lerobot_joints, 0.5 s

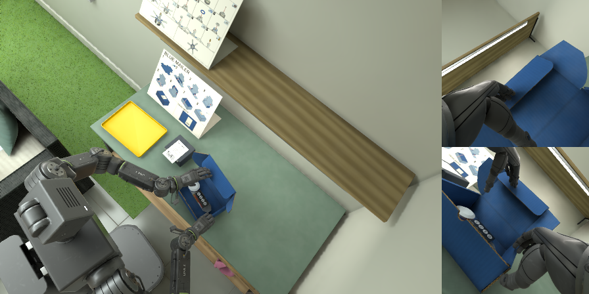R joints 9 44 -52 111 -23 -47 73, 468 -167 83, 38 4 -93, 92 10 38, 51, tips 12 7 104, 18 71 105, 4 69 106, -10 72 102, -23 74 92. L joints 33 21 -69 94 -37 -49 81, 566 -21 165, 63 -17 -76, -73 20 -65, 81, tips 12 10 103, 18 -89 104, 3 -87 105, -11 -90 102, -23 -86 87. Torso joints 852. Base. Camera 213 -323 1505, 36 25 -90, 76 -64 12
{"right_j1.pos": 9.3, "right_j2.pos": 44.5, "right_j3.pos": -52.2, "right_j4.pos": 110.8, "right_j5.pos": -22.9, "right_j6.pos": -47.3, "right_j7.pos": 73.5, "right_grip.pos": 63, "right_thumb_x.pos": 12.3, "right_thumb_y.pos": 7.0, "right_thumb_z.pos": 104.1, "right_index_x.pos": 17.6, "right_index_y.pos": 71.5, "right_index_z.pos": 105.3, "right_middle_x.pos": 3.5, "right_middle_y.pos": 68.7, "right_middle_z.pos": 106.0, "right_ring_x.pos": -10.4, "right_ring_y.pos": 72.2, "right_ring_z.pos": 102.2, "right_little_x.pos": -23.4, "right_little_y.pos": 74.0, "right_little_z.pos": 91.7, "left_j1.pos": 33.0, "left_j2.pos": 20.6, "left_j3.pos": -68.8, "left_j4.pos": 93.5, "left_j5.pos": -37.2, "left_j6.pos": -48.6, "left_j7.pos": 81.1, "left_grip.pos": 100, "left_thumb_x.pos": 12.4, "left_thumb_y.pos": 10.4, "left_thumb_z.pos": 103.3, "left_index_x.pos": 17.8, "left_index_y.pos": -89.0, "left_index_z.pos": 104.3, "left_middle_x.pos": 2.7, "left_middle_y.pos": -86.7, "left_middle_z.pos": 105.4, "left_ring_x.pos": -10.7, "left_ring_y.pos": -90.2, "left_ring_z.pos": 101.9, "left_little_x.pos": -23.3, "left_little_y.pos": -86.5, "left_little_z.pos": 86.5, "t1.pos": 852.2, "forward.pos": 0.0, "left.pos": 0.0, "turn_left.pos": 0.0}

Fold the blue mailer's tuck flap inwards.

{"right_j1.pos": 9.3, "right_j2.pos": 44.5, "right_j3.pos": -52.2, "right_j4.pos": 110.6, "right_j5.pos": -22.7, "right_j6.pos": -47.2, "right_j7.pos": 73.4, "right_grip.pos": 61, "right_thumb_x.pos": 12.6, "right_thumb_y.pos": 6.7, "right_thumb_z.pos": 104.1, "right_index_x.pos": 17.6, "right_index_y.pos": 71.3, "right_index_z.pos": 105.2, "right_middle_x.pos": 3.6, "right_middle_y.pos": 66.1, "right_middle_z.pos": 106.0, "right_ring_x.pos": -10.4, "right_ring_y.pos": 72.3, "right_ring_z.pos": 102.2, "right_little_x.pos": -23.1, "right_little_y.pos": 73.7, "right_little_z.pos": 91.8, "left_j1.pos": 33.0, "left_j2.pos": 20.6, "left_j3.pos": -68.9, "left_j4.pos": 93.4, "left_j5.pos": -36.6, "left_j6.pos": -48.5, "left_j7.pos": 80.9, "left_grip.pos": 100, "left_thumb_x.pos": 12.5, "left_thumb_y.pos": 10.9, "left_thumb_z.pos": 102.7, "left_index_x.pos": 17.7, "left_index_y.pos": -88.8, "left_index_z.pos": 104.4, "left_middle_x.pos": 3.9, "left_middle_y.pos": -87.5, "left_middle_z.pos": 105.9, "left_ring_x.pos": -10.6, "left_ring_y.pos": -90.4, "left_ring_z.pos": 101.9, "left_little_x.pos": -23.7, "left_little_y.pos": -87.9, "left_little_z.pos": 86.4, "t1.pos": 852.1, "forward.pos": 0.0, "left.pos": 0.0, "turn_left.pos": 0.0}
